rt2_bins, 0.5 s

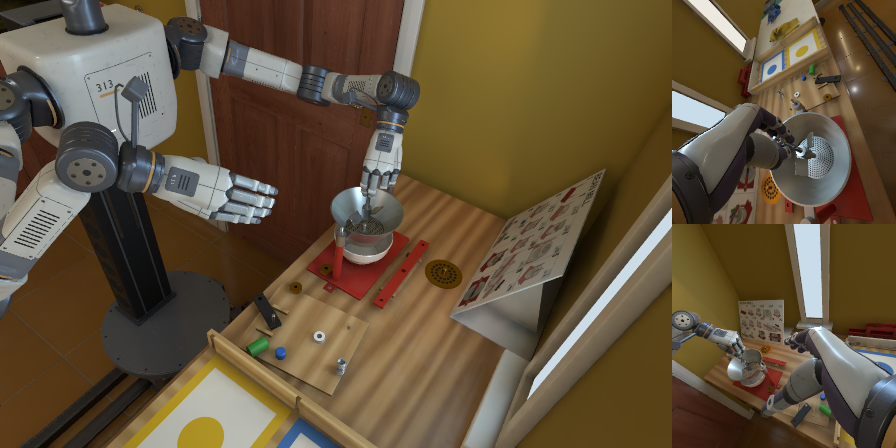R 543 -98 1227, -6 78 -62, 99 12 5, 96, tips 15 -12 123, 21 106 124, 4 106 125, -13 107 122, -28 104 102. L 631 216 1058, 0 0 -100, -33 94 0, 0, tips 15 -40 124, 24 -55 125, 6 -52 125, -10 -43 56, -22 -41 51. Base. Camera 960 -500 1686, -36 63 -69, 83 55 8

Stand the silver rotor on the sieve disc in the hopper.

0 128 128 128 128 128 128 0 128 128 128 128 128 128 128 128 128 128 128 128 128 128 128 128 128 124 128 128 128 255 128 128 128 128 128 128 128 128 128 128 128 128 128 128 128 128 128 128
